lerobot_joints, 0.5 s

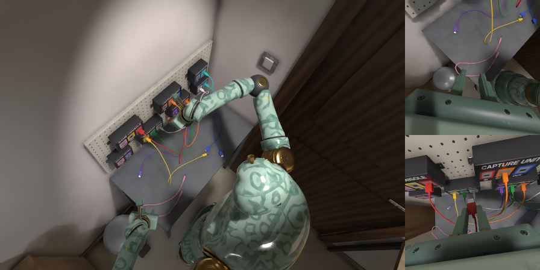R joints 116 42 -99 114 106 -93 99, 514 -163 1164, 50 3 -87, 5 -100 0, 20. L joints 99 69 -114 135 85 -52 24, 370 188 992, 24 -44 -87, -87 -50 1, 30. Torso joints 378. Base. Camera 170 260 2103, 19 -42 -89, -80 -58 11
{"right_j1.pos": 116.2, "right_j2.pos": 42.5, "right_j3.pos": -98.9, "right_j4.pos": 114.4, "right_j5.pos": 105.8, "right_j6.pos": -92.9, "right_j7.pos": 98.6, "right_grip.pos": 18, "left_j1.pos": 98.9, "left_j2.pos": 69.0, "left_j3.pos": -114.1, "left_j4.pos": 135.1, "left_j5.pos": 85.4, "left_j6.pos": -52.3, "left_j7.pos": 23.8, "left_grip.pos": 27, "t1.pos": 378.1, "forward.pos": 0.0, "left.pos": 0.0, "turn_left.pos": 0.0}

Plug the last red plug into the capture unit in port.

{"right_j1.pos": 115.4, "right_j2.pos": 45.2, "right_j3.pos": -99.3, "right_j4.pos": 108.2, "right_j5.pos": 105.6, "right_j6.pos": -93.3, "right_j7.pos": 95.1, "right_grip.pos": 0, "left_j1.pos": 99.0, "left_j2.pos": 69.0, "left_j3.pos": -114.1, "left_j4.pos": 135.1, "left_j5.pos": 85.3, "left_j6.pos": -52.4, "left_j7.pos": 24.0, "left_grip.pos": 27, "t1.pos": 378.1, "forward.pos": 0.2, "left.pos": 0.0, "turn_left.pos": 0.0}
